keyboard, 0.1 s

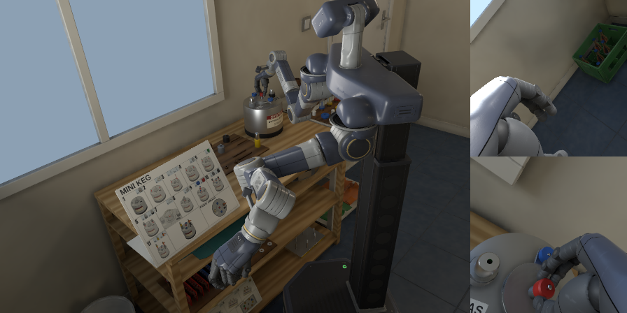R 77 762 1864, 0 100 -1, -60 0 80, 16, tips 15 31 124, 24 61 125, 6 61 125, -10 40 59, -21 40 54. L -66 721 622, 0 100 0, 93 0 37, 45, tips 15 -17 124, 24 -76 126, 7 -77 125, -10 -40 66, -21 -40 60. Base. Camera 979, -4 52 85, 100 8 0

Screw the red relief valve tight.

R> e12 x15 L> x1
